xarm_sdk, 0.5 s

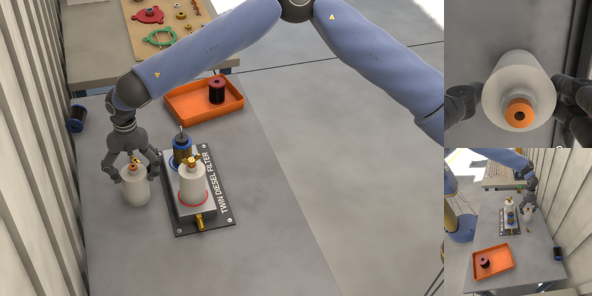R 784 -747 68, -1 1 -100, -97 22 1, 68, tips 0 -46 177, 15 44 179, -15 44 179. Base. Camera 1035 263 1164, -33 -63 -70, -89 46 1
arm.set_servo_cartesian([783.6, -747.1, 68.3, 179.3, 0.4, -102.9])
arm.set_gripper_position(377)
arm.move_thumb(0.0, -46.0, 177.0)
arm.move_index(15.2, 44.2, 178.7)
arm.move_middle(-15.2, 43.9, 178.6)
base.move(0.0, 0.0, 0.0)

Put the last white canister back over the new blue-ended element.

arm.set_servo_cartesian([779.2, -748.4, 103.8, 179.3, 0.4, -102.9])
arm.set_gripper_position(283)
arm.move_thumb(0.0, -23.9, 171.5)
arm.move_index(15.2, 27.2, 175.0)
arm.move_middle(-15.2, 26.9, 174.9)
